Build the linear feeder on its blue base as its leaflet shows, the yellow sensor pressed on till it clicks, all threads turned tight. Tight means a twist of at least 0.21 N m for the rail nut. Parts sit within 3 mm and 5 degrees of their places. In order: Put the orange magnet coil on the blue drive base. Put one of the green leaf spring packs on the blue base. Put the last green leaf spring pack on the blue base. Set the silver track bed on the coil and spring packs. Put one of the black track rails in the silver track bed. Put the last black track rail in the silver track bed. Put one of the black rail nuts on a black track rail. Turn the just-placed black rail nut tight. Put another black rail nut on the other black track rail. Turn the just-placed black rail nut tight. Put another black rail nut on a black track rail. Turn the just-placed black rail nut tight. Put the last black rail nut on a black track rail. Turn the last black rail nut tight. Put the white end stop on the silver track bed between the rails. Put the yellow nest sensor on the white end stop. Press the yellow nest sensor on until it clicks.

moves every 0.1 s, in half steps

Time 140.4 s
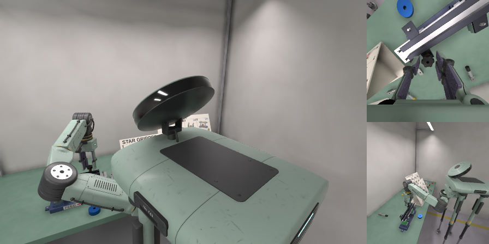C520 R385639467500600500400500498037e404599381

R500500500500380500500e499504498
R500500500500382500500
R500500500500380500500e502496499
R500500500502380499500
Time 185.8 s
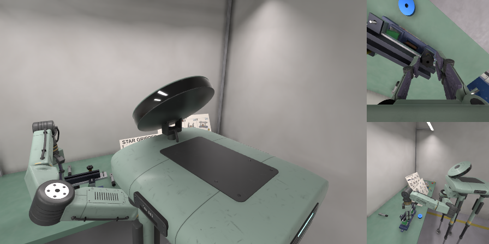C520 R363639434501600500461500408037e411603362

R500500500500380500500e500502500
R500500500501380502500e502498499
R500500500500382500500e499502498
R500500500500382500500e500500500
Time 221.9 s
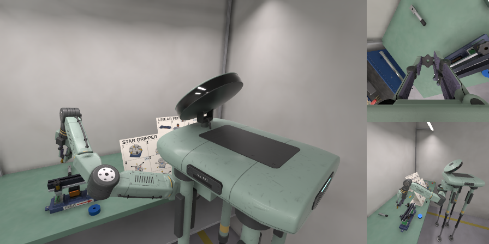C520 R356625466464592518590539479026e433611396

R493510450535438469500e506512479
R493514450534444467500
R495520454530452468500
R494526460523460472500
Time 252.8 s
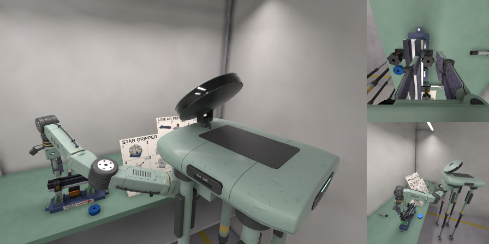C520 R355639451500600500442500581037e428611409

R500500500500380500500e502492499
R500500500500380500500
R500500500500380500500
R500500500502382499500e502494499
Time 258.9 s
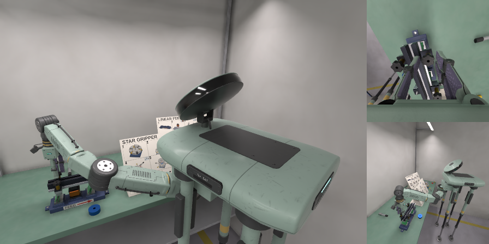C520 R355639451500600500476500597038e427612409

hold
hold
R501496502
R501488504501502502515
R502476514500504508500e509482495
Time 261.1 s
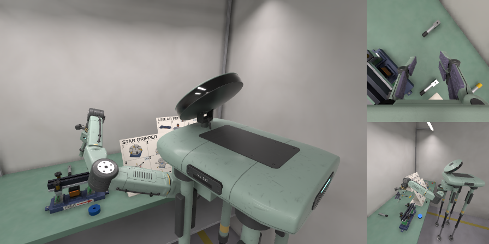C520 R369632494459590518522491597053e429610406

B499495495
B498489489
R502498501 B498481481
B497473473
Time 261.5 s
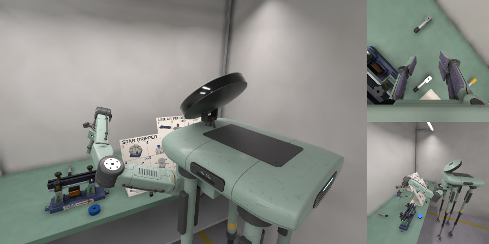C520 R378632504460590520526491596053e433610412

B496467467
B495463462
B495461461
B495462461
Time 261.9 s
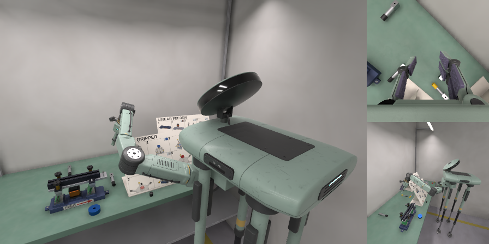C520 R405632531462590524537491593053e449610433

B495464463
B495467465
B496472472
B498478478
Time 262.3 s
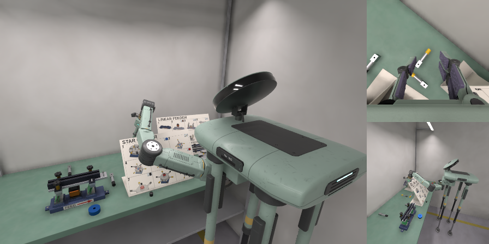C520 R430632552465590527545491589053e465610451

B499487486
B499495494
hold
hold
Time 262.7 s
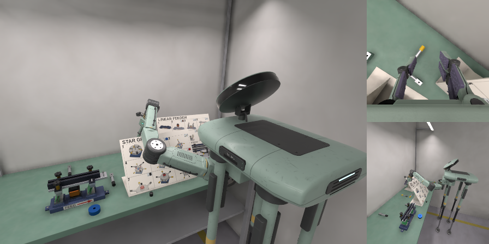C520 R434632555465590528547491588053e470610455

hold
hold
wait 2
R501498502
R501486510503498503500
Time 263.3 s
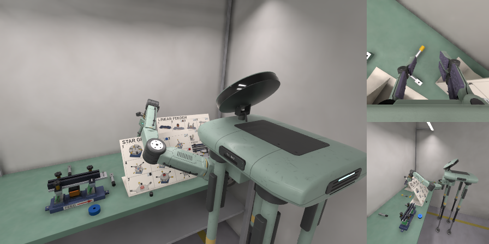C520 R434632555465590528547491588053e470610455

R504462526508496506500e501494518
R509434545515496510500e501492533
R518408561522494512500e503488547
R525382570529490514500e508484556
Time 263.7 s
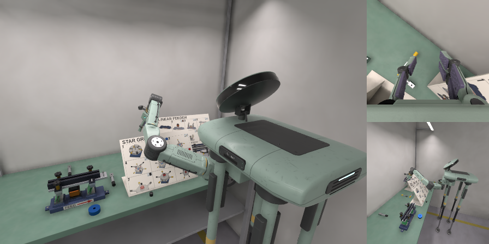C520 R436619564459584536545485588053e470608461

R536356579538488514500e512480569
R547336582545486512500e517478578
R558324577552484507500e523478583
R570318567556484500500e531476585
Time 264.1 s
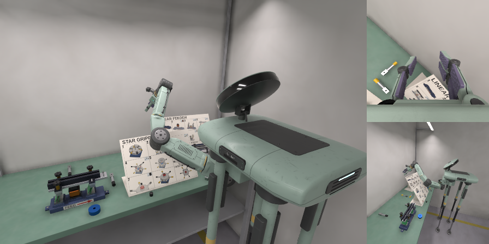C520 R446586580449567554538460584053e474603478

R577312554560484493500e540472586
R578320539562486486500e544474585
R576332525564486477500e548480584
R569352515561486467500e555478580
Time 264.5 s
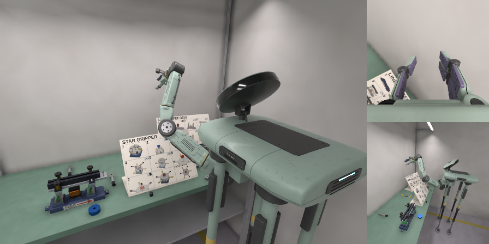C520 R463548589449544573522424561053e484597496

R563372508557488460500e560478576
R556394506551492456500e562480569
R546422507545494453500e560482561
R538442510538494451500e562484555
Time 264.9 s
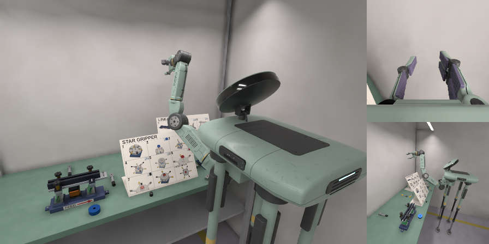C520 R475525590456531584490405530053e497592511

R533462513528496452500e559484545
R532476518522498456500e553486538
R528488519516500462500e545490531
R524496518511500467500e538492524
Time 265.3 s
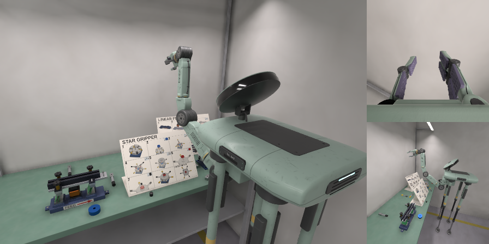C520 R481519593465530589459410515053e509589519

R519500515507500475500e530494518
R514502511504500484500e522496512
R508502506502500491500
hold
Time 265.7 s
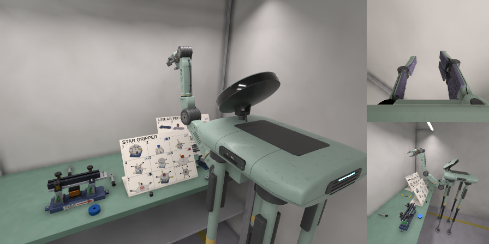C520 R484519596470532590447416512053e514588521

hold
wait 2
R498500501
R496500499
hold
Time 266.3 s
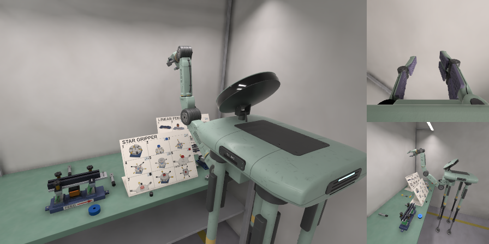C520 R484519596470532590447416512053e514588521

hold
hold
hold
R502500501501500498500
R506500505502498493500
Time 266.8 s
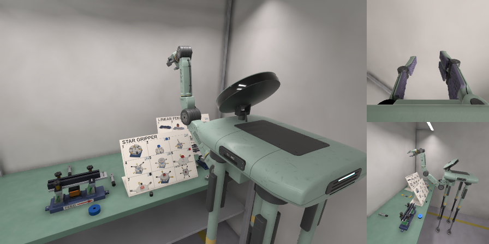C520 R484519596470532590445417511053e514588521

R511500509505498488500e519502513
R517502516506498484500e530504523
R523508522508498477500e537506527
R527512527508496471500e544506529
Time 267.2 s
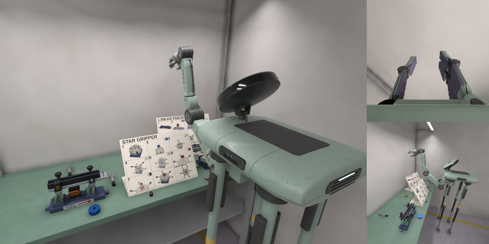C520 R488520600474531591434425506053e519588525

R533520534506494465500e550508529
R539528541505494461500e560508532
R545540547503494455500e568510534
R553552553500494452500e576510532
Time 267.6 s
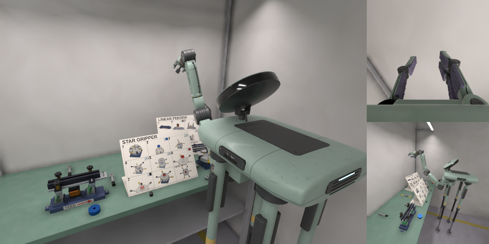C520 R497527609480536591414449502053e531590532

R563566557493492450500e583510527
R576580561489490449500e591510525
R587590562483490451500e593512518
R602604564478490452500e598512513
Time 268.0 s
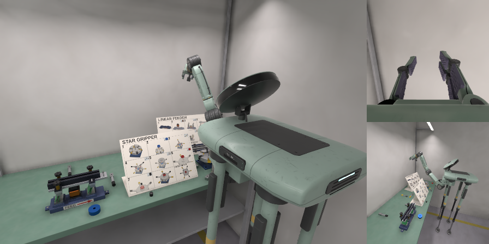C520 R513545621491549587401484499053e550593537

R615614558474490455500e600512508
R622616547470490461500e596514499
R632620538467492466500e594512493
R635618527465492473500e590512488
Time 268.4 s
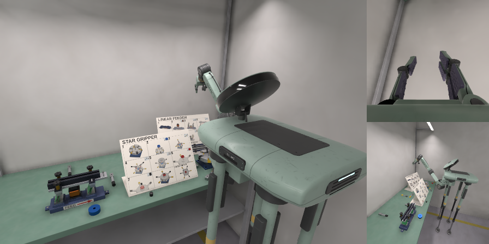C520 R540570631502568574401511493053e571596537

R634614515465492479500e585512485
R626606504466492485500e578510481
R613592496469494488500e566512476
R605582490472494491500e556508479
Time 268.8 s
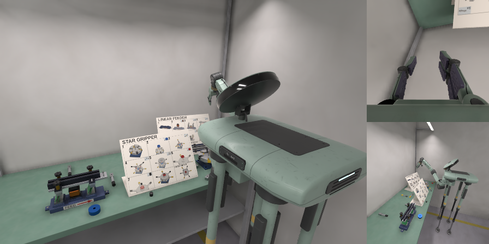C520 R566592631507582556403519484053e588599533

R586564487478496496500e546506480
R569552486483498499500e537506485
R549538488487498500500e526504488
R529522493492498500500e513502494
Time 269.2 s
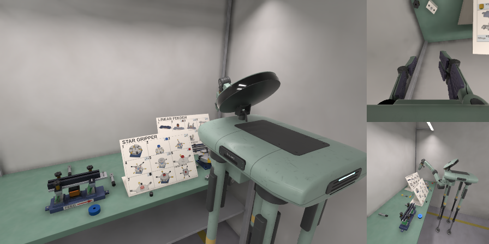C520 R579601629507588548404518480053e597600530

R512510497e504498499
hold
R500500500
hold
hold
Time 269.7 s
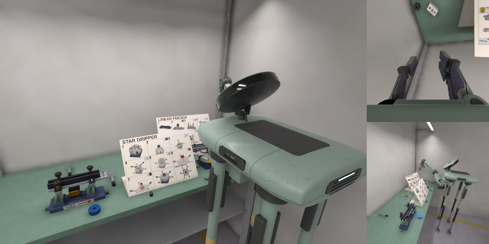C520 R580602628506588546404518479053e597600529

R504506499499494496500
R510514497497484490500
R517528495496466480500
R523542493495450470500
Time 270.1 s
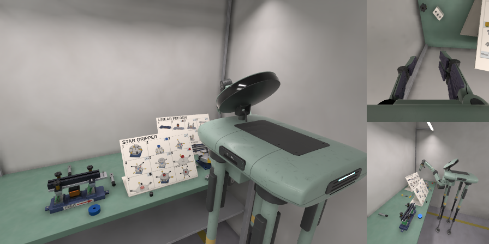C520 R583607628508589546411527462053e600602529

R525550495494440466500
R525552495493434462500e539526484
R524552495493430462500e537522483
R521552494491428463500e534522482
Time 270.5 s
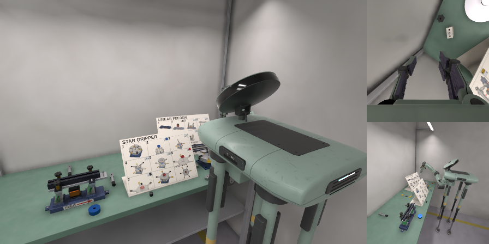C520 R588618626510588546450544425053e609608525

R519552494491430463500
R519554494491430463500
R519554494491428463500
R519554494491430461500
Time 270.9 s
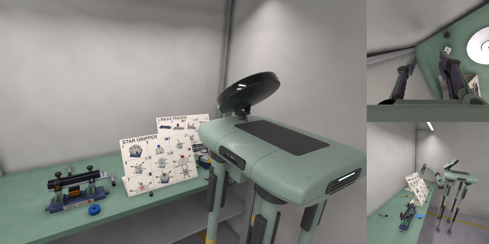C520 R592629625511589545506545411053e615614522

R518554497492432459500e523516485
R518558497491432457500
R519562494493434454500
R519564494492438452500
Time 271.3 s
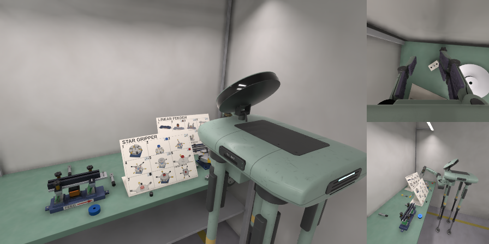C520 R596642624518587547560528425053e620618519

R519568494492442452500e522514481
R518568497491446457500e521512479
R517558495492460467500
R512540497494474479500
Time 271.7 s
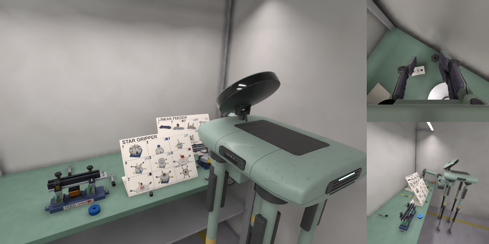C520 R600655623526583549587503450053e624621515

R506522498497486490500
hold
R500500500500500500500
hold
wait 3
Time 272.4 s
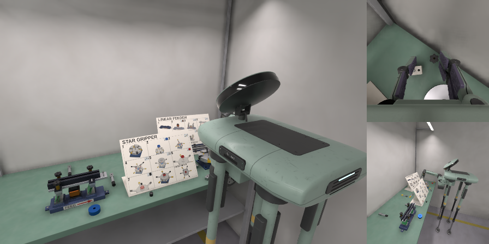C520 R600657623526583549589500454053e625623514

R504504499500500500496
R510512499
R516526497500502500500
R520536498500502500489
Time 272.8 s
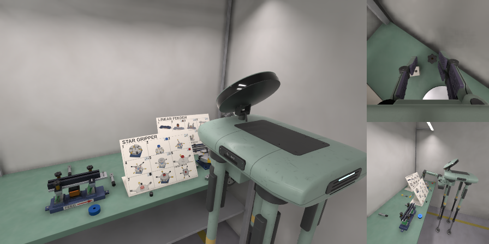C520 R602661623526583549588500453048e626624513

R521542500
R520542503
R511536503
R505528503
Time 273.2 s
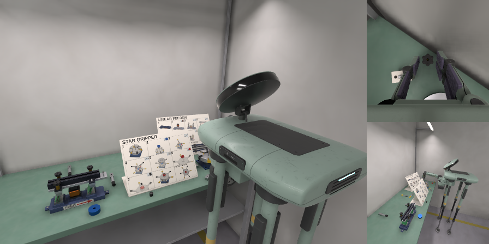C520 R606669623526583549588500453039e628629512

R501518504
R501512502
hold
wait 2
R500500500500500500461
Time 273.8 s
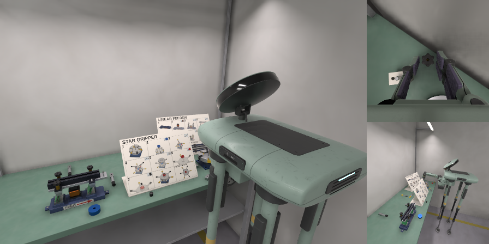C520 R606671624526583549588500453039e628631512

hold
hold
hold
hold
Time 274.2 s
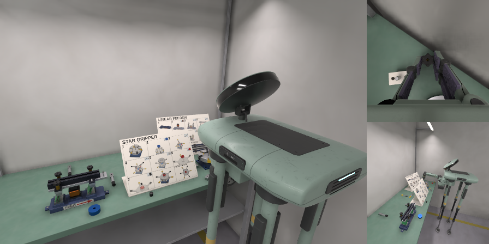C520 R606671624526583549588500453027e628631512

hold
hold
hold
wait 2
R499492498e499488498
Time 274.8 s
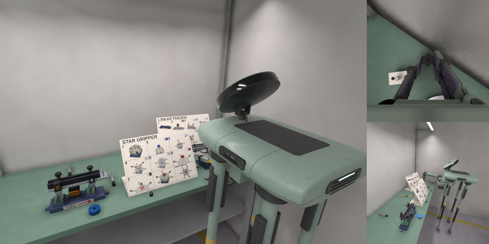C520 R606671624526583549588500453026e628631512

R498482492
R491470476498498501500
R483462457498496501500
R473460431496494501500
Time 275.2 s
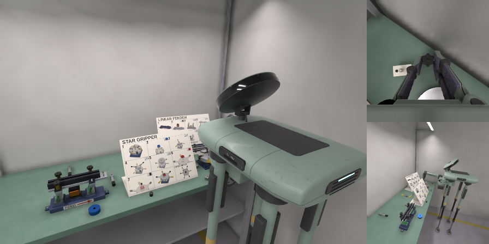C520 R604665619526583549589499454026e629627509

R464460408493490504500
R459464397489488505500e526474446
R456466394487486506500
R453468391485484506500
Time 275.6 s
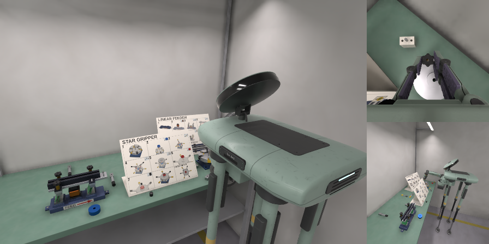C520 R595657598519586547592500462026e635622498

R451470391485484506500
R449472392485484505500e513482459
R447472393485482505500e510480462
R445472393484482503500e505480469
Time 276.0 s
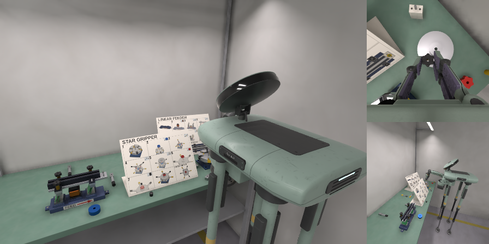C520 R585651575511591540596500474026e638619488

R442474396484482501500e504482478
R440474395482480501500e499480488
R438476397478480502500e495478497
R436476398473478502500e490474509
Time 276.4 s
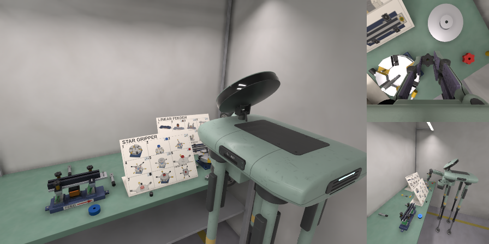C520 R572645553506595531599498487026e638615484

R433476399470476503500e483472522
R429476400466476504500e479468529
R427478403468476503500e473468537
R423478404473476502500e468464541
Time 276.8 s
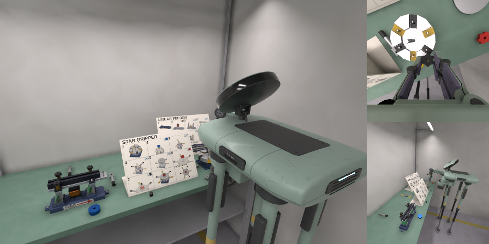C520 R557640532501599510600499505026e634608490

R423478408479476500500e466458539
R417476410485474500500e457462552
R414478415492474502500e448482578
R411480418496476501500e432490601
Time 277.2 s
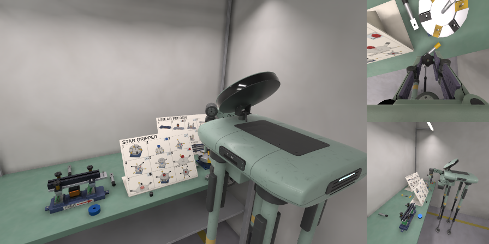C520 R542636515501600501598499521026e625601501

R410480422496476501500e412482603
R406482423498474501500e398468591
R401480425499474502500e374472596
R398482430499474502500e345490604
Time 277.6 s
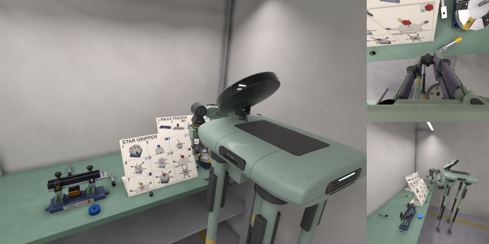C520 R520632497501600501592499540026e603595522

R398484436497474503500e331498590
R394484440499476502500e328496566
R391484441500476506500e325498543
R387486444501476512500e341504526
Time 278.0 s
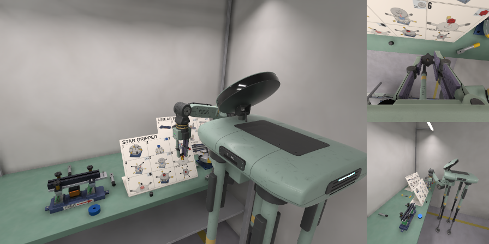C520 R499628485500600501583500556026e568593536

R385488449504476520500e355508512
R383490451506478527500e384504497
R383490456505480532500e394516496
R381492458504480534500e403518491
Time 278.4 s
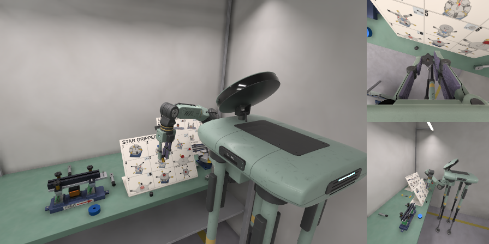C520 R477627476486599503573508567026e541595537

R389494462503482530500e425510487
R428496475502488520500
R474498491
R496498499
